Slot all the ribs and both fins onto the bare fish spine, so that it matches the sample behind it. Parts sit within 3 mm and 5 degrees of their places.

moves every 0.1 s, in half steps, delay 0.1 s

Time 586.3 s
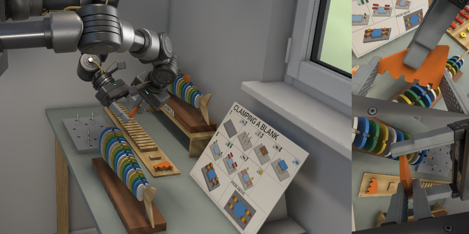C522 R478643617463579549427443537009e458564536 L477648615573558463455500411083e440575701

hold
hold
L500500500500500500521
hold
hold
hold
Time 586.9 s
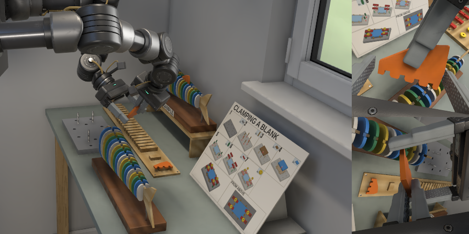C522 R478643616463579549427443537005e458564536 L477648615573558463455500411104e440575701

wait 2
R505494498 L495496502
R512482494 L486488506
R520466490 L474480516502504501500
R525456485 L465474527506508501500
R521458488499496497500 L464476538510516503500e468474551
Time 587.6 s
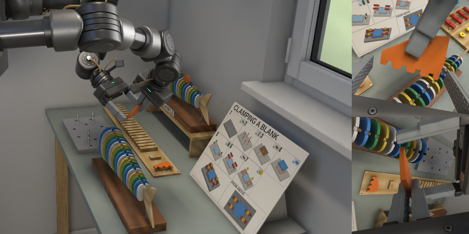C522 R480640616463579549427443537005e458562536 L475646617573558463454500411104e439573703

R512474494499492493500 L469480545515524505500e459474562
R496496503500484487500 L476488550519530507500
R481518511500476482500 L477488551522532506500
R471532515498468477500 L476490553523532507500
R468536516499466475500 L475488552523532507500
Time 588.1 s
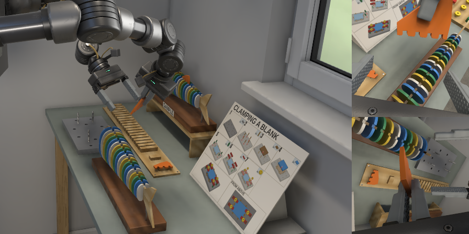C522 R481636615464582545420448530005e457557539 L468642627562566457438509422104e428566717

R468536516500466473500 L474490554523532507500
R467538517499466475500 L474490554523532507500e448476544
R467536517499466475500 L476490553522532509500e453484537
R467538517500466473500 L477488556522532509500e457482530
R469536518500466473500e494498526 L478488554523532507500e462474524
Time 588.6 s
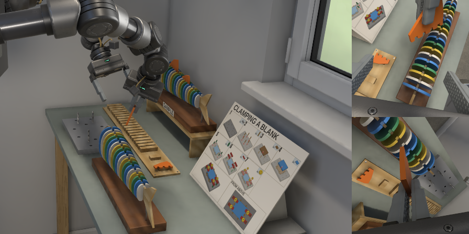C522 R474645619471589535406467504005e455555546 L462639640547577456419518444104e416560727

R467538517499466475500e494508526 L477490556523532507500e467472517
R469534518499468475500e494510526 L476490553523532507500e471474515
R470534516499468475500e494510526 L478488554522532506500e472474511
R472532517499470475500e496514522 L481490549520528505500e478482509
R475528515499474479500e498518517 L484492541517524506500e485494508
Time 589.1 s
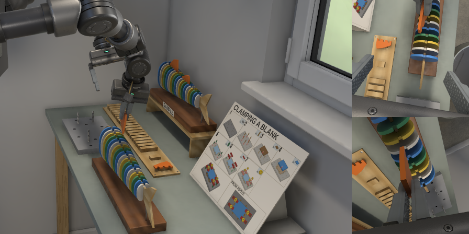C522 R466653623482594528403488478005e453556552 L456636654531587461406521472104e408554732

R481520511499480484500e498516513 L486494529513518504500e489502508
R488514506500486491500e497508510 L492496521509512504500e496504505
R495506502500492496500e499502506 L495498511505506503500e497498501
R497502501
hold
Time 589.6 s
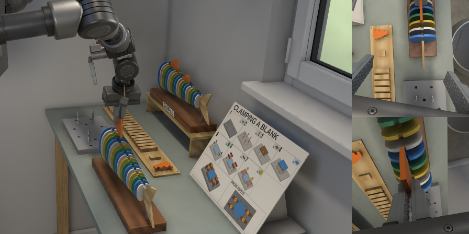C522 R462658626489596526407499463005e453559555 L453635661523591466403520487104e405553733

hold
hold
R498512499
R498524499e505528498
R498536499e507542499
R500538500
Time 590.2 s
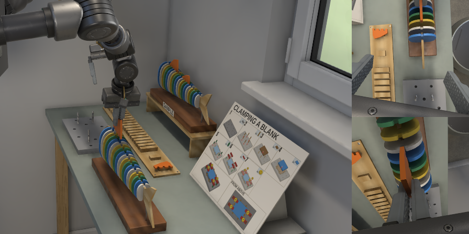C522 R462660626489596525407499462005e453561556 L453635661522591466403519488104e405553733

R501534498
R500526500
R500512500501500498500
R500504500
hold
